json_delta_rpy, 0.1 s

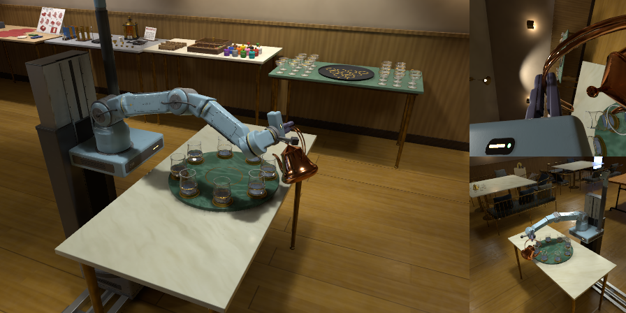R 841 69 279, 43 90 6, 28 -7 -96, 5. Base. Camera 1141 -1176 827, -34 81 -47, 92 39 0

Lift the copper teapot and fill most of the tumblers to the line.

{"arm": {"position": {"x": -0.5, "y": -0.4, "z": 0.2}, "rotation": {"roll": 0.1, "pitch": 0.5, "yaw": 0.0}, "grip": 0.00}}
